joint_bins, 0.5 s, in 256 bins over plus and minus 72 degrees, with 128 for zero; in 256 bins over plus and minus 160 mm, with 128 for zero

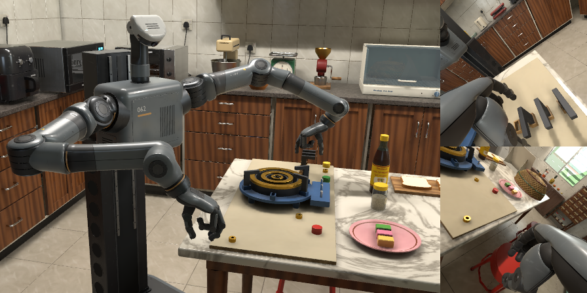R joints 32 78 -31 116 85 -56 -4, 564 -250 123, 0 0 -100, 71 70 0, 30, tips 17 23 123, 26 70 125, 6 70 124, -13 40 66. L joints 90 88 -121 64 134 -103 -163, 386 609 103, 0 0 -100, 80 60 0, 56, tips 17 3 124, 28 -95 125, 6 -44 75, -13 -40 66. Torso joints 559. Base. Camera 1270 -1042 681, -61 74 -29, 77 64 2

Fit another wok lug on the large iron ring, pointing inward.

128 128 128 128 128 128 128 82 128 128 128 128 128 128 128 128 128 128 128 128 121 125 129 126 130 133 126 86 128 115 128 127 143 128 128 128 128 128 128 128 128 128 128 128
